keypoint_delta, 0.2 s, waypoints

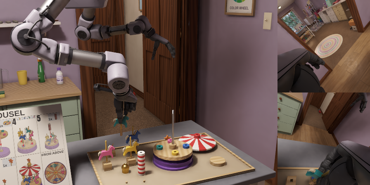R -78 441 1162, -6 100 2, 23 -1 97, 7, tips 14 34 124, 21 56 125, 5 56 125, -12 42 56, -28 40 51. L 131 302 1762, 7 100 0, -99 7 -7, 96, tips 15 12 123, 26 -105 124, 5 -106 125, -16 -106 122, -40 -102 103. Base. Camera 612, -1 28 96, 100 2 0

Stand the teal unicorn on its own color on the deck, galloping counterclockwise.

R518491488499500518503499503t503522492i499486494m500490494r500500500l500500500 L500500500 B500500500
